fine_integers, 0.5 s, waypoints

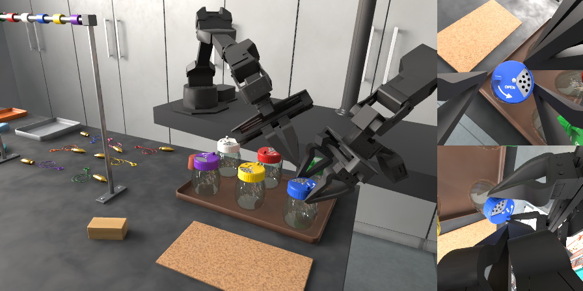R 486 84 125, 24 69 -68, -50 69 52, 0. L 480 108 79, 34 -47 -81, -80 -60 1, 66. Camera 971 263 363, -75 -53 -39, -58 81 2
48612,8441,12548,-5510,24884,9429,0,47958,10802,7883,24568,-12336,7833,6598

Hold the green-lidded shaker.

44818,6734,12753,-4626,26979,9464,0,45449,11021,11173,23519,-12980,8350,6560
